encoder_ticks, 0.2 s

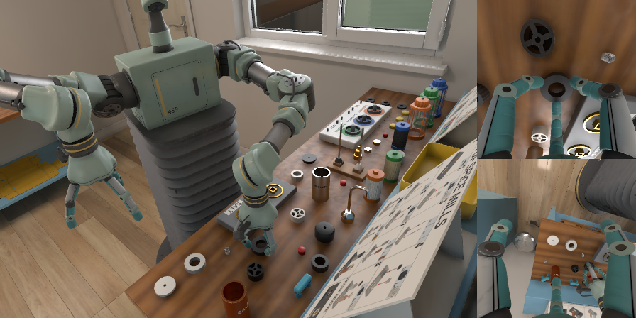R joints -32 126 37 118 -91 90 109, 399 -329 231, 0 0 -100, 0 100 0, 142, tips 0 -82 147, 71 41 147, -71 41 147. L joints 87 3 -102 71 -116 92 -83, 541 -35 26, 0 0 -100, -56 -83 0, 48, tips 0 33 146, 28 -16 146, -27 -16 146. Torso joints 324. Base. Camera 1023 -326 680, -73 39 -56, 54 84 -11
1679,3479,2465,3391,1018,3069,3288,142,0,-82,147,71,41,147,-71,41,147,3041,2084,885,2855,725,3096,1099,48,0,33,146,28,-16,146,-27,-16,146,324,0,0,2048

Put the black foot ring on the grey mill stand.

1679,3479,2465,3392,1018,3069,3289,142,0,-82,147,71,41,147,-71,41,147,3093,2132,897,2955,737,3128,1130,33,0,22,144,14,-9,142,-14,-9,142,324,0,0,2048
